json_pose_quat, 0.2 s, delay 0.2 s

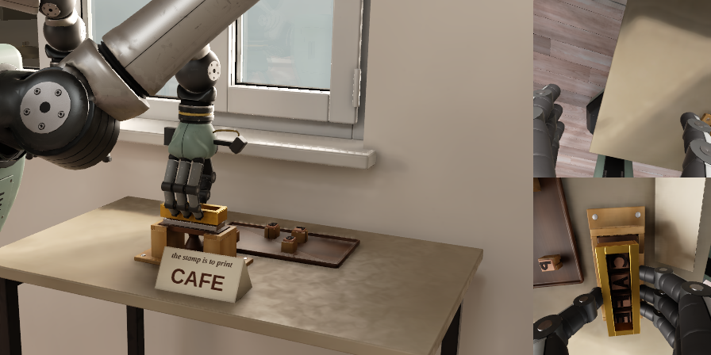R 406 -297 102, -4 2 -100, -98 18 5, 32, tips 0 -26 144, 23 23 146, 0 23 146, -23 23 146. L 538 -1 151, 0 0 -100, 0 -100 0, 126, tips 0 76 145, 23 -74 147, 0 -74 147, -23 -74 147. Camera -778 -679 461, 95 20 -24, 22 -98 2
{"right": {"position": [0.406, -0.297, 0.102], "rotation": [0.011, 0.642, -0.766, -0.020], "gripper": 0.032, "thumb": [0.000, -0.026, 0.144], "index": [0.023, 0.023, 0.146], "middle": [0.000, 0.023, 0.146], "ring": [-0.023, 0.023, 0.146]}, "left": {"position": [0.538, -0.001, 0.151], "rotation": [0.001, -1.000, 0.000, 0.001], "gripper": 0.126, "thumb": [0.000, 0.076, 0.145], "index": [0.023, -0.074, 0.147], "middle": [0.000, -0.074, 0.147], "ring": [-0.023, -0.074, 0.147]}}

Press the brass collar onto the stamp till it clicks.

{"right": {"position": [0.406, -0.298, 0.097], "rotation": [0.011, 0.639, -0.769, -0.021], "gripper": 0.017, "thumb": [0.000, 0.015, 0.121], "index": [0.023, -0.002, 0.136], "middle": [0.000, -0.002, 0.136], "ring": [-0.023, -0.003, 0.136]}, "left": {"rotation": [0.000, -1.000, 0.000, 0.000]}}
